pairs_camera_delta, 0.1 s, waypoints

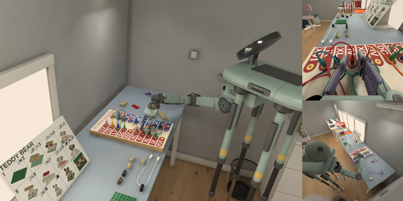R -46 179 1586, -37 78 -51, -92 -24 31, 26. Base. Camera 1749, 7 -88 -47

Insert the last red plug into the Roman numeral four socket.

position x=+10 y=-16 z=-1 rotation rx=-0.3 ry=-0.1 rz=+0.3 | base forward=+0 left=+0 turn_left=+0.0
